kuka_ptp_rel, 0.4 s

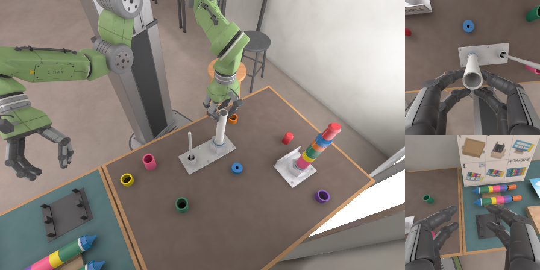R joints 89 -28 46 105 79 -122 83, 236 -554 261, 60 -30 -74, -44 -90 0, 53, tips 18 -35 146, 18 35 146, -18 35 146, -18 -35 147. L joints -40 -1 80 19 42 -122 144, 448 -107 201, -1 0 -100, -47 -88 0, 25, tips 18 20 146, 18 -20 146, -18 -11 143, -18 11 143. Torso joints 787. Camera 670 -509 747, -33 45 -83, 80 60 1

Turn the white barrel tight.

R: PTP_REL {A1 0.02, A2 -0.04, A3 0.01, A4 0.05, A5 0.02, A6 -0.02, A7 0.00}
R: GRIP(54.0)
L: PTP_REL {A1 0.86, A2 -0.26, A3 -2.31, A4 3.78, A5 1.03, A6 -1.55, A7 -22.99}
L: GRIP(8.7)
L: SET_thumb({thumb_x 0.0, thumb_y -3.9, thumb_z -1.5})
L: SET_index({index_x 0.0, index_y 4.4, index_z -1.9})
L: SET_middle({middle_x 0.0, middle_y 4.1, middle_z -1.2})
L: SET_ring({ring_x 0.0, ring_y -3.2, ring_z -1.3})
